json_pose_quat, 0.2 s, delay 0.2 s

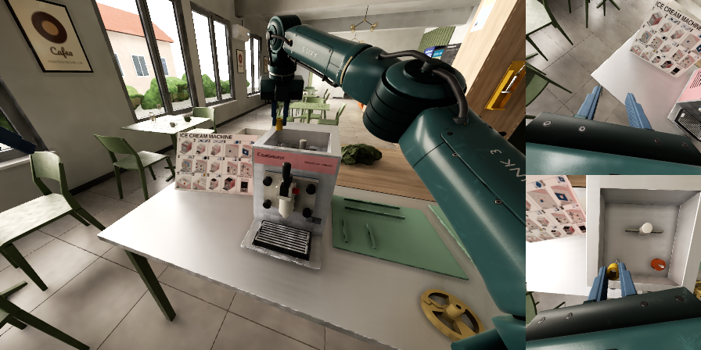R 641 -179 407, 25 -7 -97, -25 -97 0, 20. L 512 380 413, 64 0 -77, 0 -100 0, 45. Base. Camera 118 -18 532, 85 -18 -50, -20 -98 0
{"right": {"position": [0.641, -0.179, 0.407], "rotation": [0.018, 0.983, -0.126, 0.130], "gripper": 0.020}, "left": {"position": [0.512, 0.380, 0.413], "rotation": [0.000, 0.940, -0.001, 0.341], "gripper": 0.045}, "base": [0.000, 0.000, 0.000]}

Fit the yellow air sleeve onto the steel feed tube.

{"right": {"position": [0.639, -0.183, 0.384], "rotation": [0.019, 0.983, -0.134, 0.126], "gripper": 0.000}, "left": {"rotation": [-0.001, 0.940, 0.000, 0.342]}}
